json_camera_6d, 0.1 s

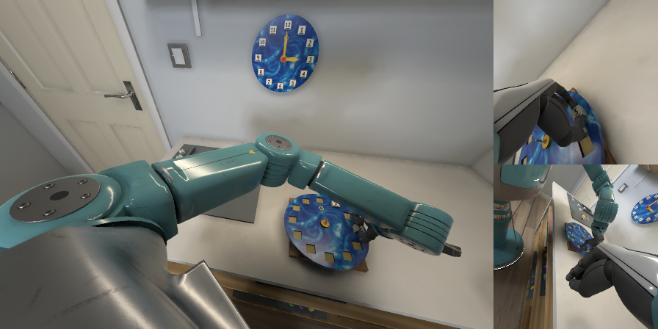R 475 270 238, 0 76 65, -68 -48 55, 0, tips 11 43 121, 22 48 125, 3 51 126. L 326 193 489, -3 76 64, -18 63 -76, 9, tips 18 -30 107, 18 -62 108, 6 -45 62. Base. Head 47 41. Camera 502, 0 -76 -66
{"right": {"position": [0.475, 0.270, 0.238], "rotation": [-0.732, 0.444, -0.517, -0.681, -0.481, 0.552], "gripper": 0.000, "thumb": [0.011, 0.043, 0.121], "index": [0.022, 0.048, 0.125], "middle": [0.003, 0.051, 0.126]}, "left": {"position": [0.326, 0.193, 0.489], "rotation": [0.984, 0.136, -0.115, -0.176, 0.631, -0.756], "gripper": 0.009, "thumb": [0.018, -0.030, 0.107], "index": [0.018, -0.062, 0.108], "middle": [0.006, -0.045, 0.062]}, "base": [0.000, 0.000, 0.000], "head": [0.819, 0.715]}

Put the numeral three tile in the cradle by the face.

{"right": {"position": [0.475, 0.270, 0.237], "rotation": [-0.732, 0.444, -0.517, -0.681, -0.481, 0.551], "gripper": 0.000, "thumb": [0.010, 0.042, 0.121], "index": [0.022, 0.047, 0.125], "middle": [0.003, 0.050, 0.126]}, "left": {"position": [0.326, 0.195, 0.490], "rotation": [0.984, 0.139, -0.114, -0.177, 0.631, -0.755], "gripper": 0.000, "thumb": [0.018, -0.035, 0.104], "index": [0.019, -0.054, 0.105], "middle": [0.006, -0.045, 0.063]}, "base": [0.000, 0.000, 0.000], "head": [0.818, 0.715]}
